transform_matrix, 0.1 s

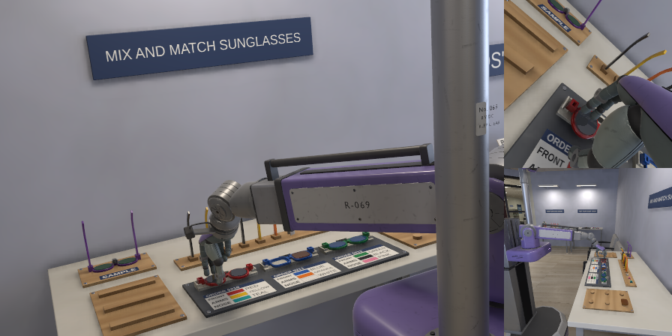R 629 254 38, 0 0 -100, 100 1 0, 47, tips 14 16 122, 24 78 123, 6 78 123, -9 31 78, -18 32 69. Base. Camera -443 560 534, 91 -36 -22, -39 -92 -10
matrix: -0.015 1.000 0.003 0.629 1.000 0.015 0.002 0.254 0.002 0.003 -1.000 0.038; gripper: 0.047; thumb: 0.014 0.016 0.122; index: 0.024 0.078 0.123; middle: 0.006 0.078 0.123; ring: -0.009 0.031 0.078; little: -0.018 0.032 0.069
base: 0.000 0.000 0.000

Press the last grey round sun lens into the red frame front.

matrix: -0.015 1.000 0.000 0.624 1.000 0.015 0.002 0.257 0.002 0.000 -1.000 0.038; thumb: 0.015 0.016 0.122; index: 0.024 0.079 0.122
